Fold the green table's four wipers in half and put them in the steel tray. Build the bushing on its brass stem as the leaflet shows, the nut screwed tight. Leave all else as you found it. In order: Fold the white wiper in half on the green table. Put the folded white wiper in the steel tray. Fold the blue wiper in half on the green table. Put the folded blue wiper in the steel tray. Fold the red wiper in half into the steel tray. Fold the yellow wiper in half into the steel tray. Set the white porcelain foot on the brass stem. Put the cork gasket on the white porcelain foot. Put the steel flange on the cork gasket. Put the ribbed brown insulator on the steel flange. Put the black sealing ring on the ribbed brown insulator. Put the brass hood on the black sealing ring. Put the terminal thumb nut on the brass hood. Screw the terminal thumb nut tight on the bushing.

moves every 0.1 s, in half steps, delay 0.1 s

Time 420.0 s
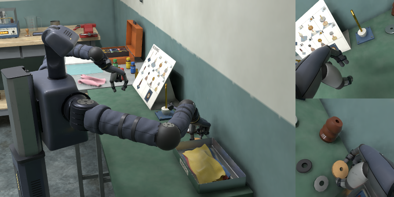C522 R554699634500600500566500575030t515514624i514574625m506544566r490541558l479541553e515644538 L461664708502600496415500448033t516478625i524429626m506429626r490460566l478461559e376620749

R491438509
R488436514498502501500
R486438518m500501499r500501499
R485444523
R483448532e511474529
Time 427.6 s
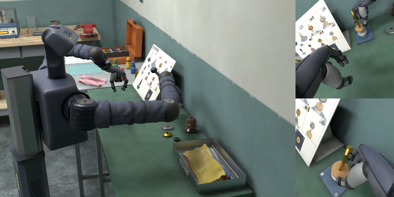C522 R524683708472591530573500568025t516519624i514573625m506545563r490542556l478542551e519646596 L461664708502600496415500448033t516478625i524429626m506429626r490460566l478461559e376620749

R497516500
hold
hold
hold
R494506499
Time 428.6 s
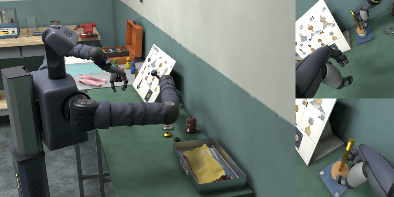C522 R524687708472591530573500568024t516521624i514573625m506545563r490543556l478542551e518649596 L461664708502600496415500448033t516478625i524429626m506429626r490460566l478461559e376620749

R500498500500500500500
hold
R497500500
R497500500
R500500500
hold
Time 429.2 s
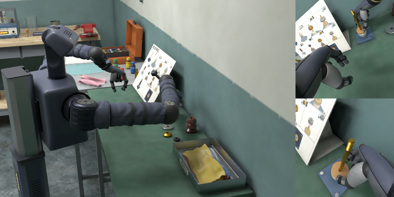C522 R524687709472591530573500568024t516520624i515572625m506545563r490543556l478542551e518649596 L461664708502600496415500448033t516478625i524429626m506429626r490460566l478461559e376620749

hold
Ri501492499
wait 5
Rt500503499i501496499
Rt500501500i500499500
Rt500499500i500501500
Rt500497500i500503500
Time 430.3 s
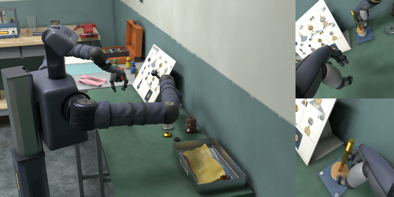C522 R524687709472591530573500568024t515519624i515572625m506545563r490543556l478542551e518649596 L461664708502600496415500448033t516478625i524429626m506429626r490460566l478461559e376620749

Rt500495500i500504500
Rt500492500i500508500m500499502r500499502l500499501
Rt500487500i500514500m500498506r500498503l500498504
Rt500490500m500498507r500497505l501497504
Rm500499507r500499506l501499505
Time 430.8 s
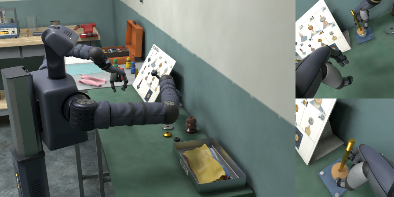C522 R524687709472591530573500568036t515512624i514581625m506544565r490542558l478541552e518649596 L461663708502600496415500448033t516478625i524429626m506429626r490460566l478461559e376620749

Rm500500506r500499505
Rr500500504l500500503
hold
Rr500500502l500500502
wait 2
R499496496
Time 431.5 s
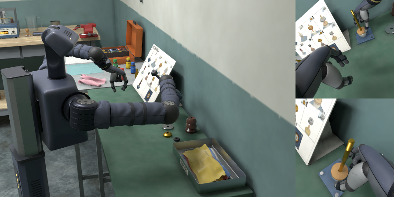C522 R524687709472591530573500568046t515505624i515589625m506543574r490540566l478539559e518649596 L461663708502600496415500448033t516478625i524429626m506429626r490460566l478461559e376620749

R500490490500498500500
R504482485
R508478480499500498500
R511474475499502498500
R511474470499504498500
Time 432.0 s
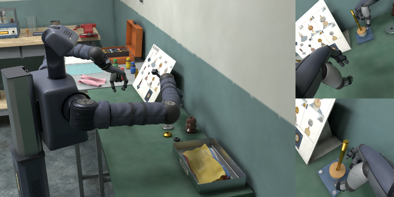C522 R525684706472591529573500569046t515505624i515589625m506543574r490540566l478539559e519647593 L461663708502600496415500448033t516478625i524429626m506429626r490460566l478461559e376620749

R511476470499506498500
R509480471499506498500
R505484477500506500500
R503490483498506501500
R501494492
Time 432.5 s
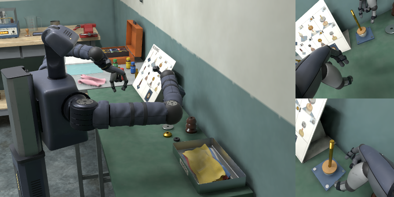C522 R527678698475592530576499565046t515505624i515589625m506543574r490540566l478539559e521644587 L461663708502600496415500448033t516478625i524429626m506429626r490460566l478461559e376620749

R500498497
hold
hold
hold
R500500490500504500500
R499502478500508500500
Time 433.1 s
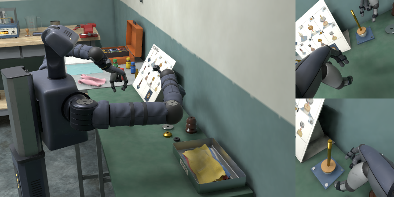C522 R527677697475592530577500564046t515505624i515589625m506543574r490540566l478539559e521644586 L461663708502600496415500448033t516478625i524429626m506429626r490460566l478461559e376620749

R497504468500512500500
R497506461500516500500
R496508456502520499500e504500460
R495512452500522500500e503498463
R492516451500522500500
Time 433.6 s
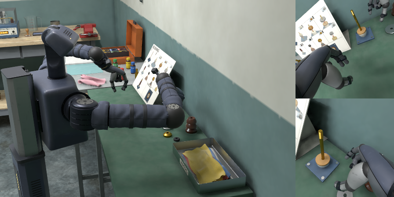C522 R527679687480592534586499552046t515505624i515589625m506543574r490540566l478539559e522644578 L461663708502600495415500448033t516478625i524429626m506429626r490460566l478461559e376620749

R491520453500520500500
R486524453500520500500
R485530454497520500500
R487536465497520500500
R490540475500518500500
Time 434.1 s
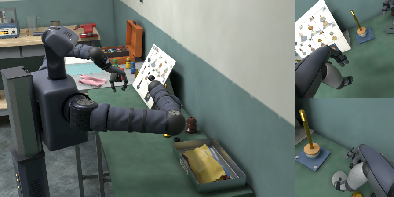C522 R524685675487592537594499534046t515505624i515589625m506543574r490540566l478539559e522647569 L461663708502600496415500448033t516478625i524429626m506429626r490460566l478461559e376621749

R495540486500514500500
R499538496498510501500
R500532500498506501500e497510507
R498526501500504500500
hold
